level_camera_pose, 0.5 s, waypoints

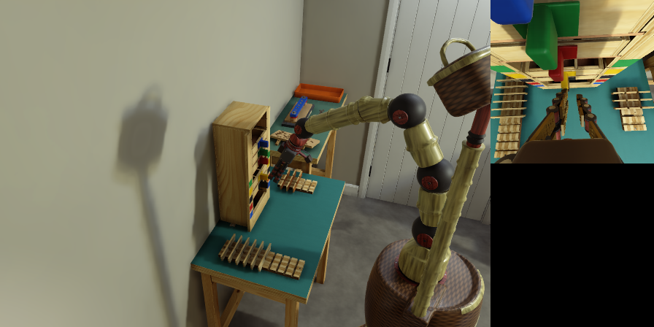R 99 1044 1429, -39 91 15, 37 1 93, 19. Base. Camera 1268, -2 56 82, 100 3 0
R525761607461591515537501593019 B500500500

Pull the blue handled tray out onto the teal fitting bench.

R528747605461591515537501593034
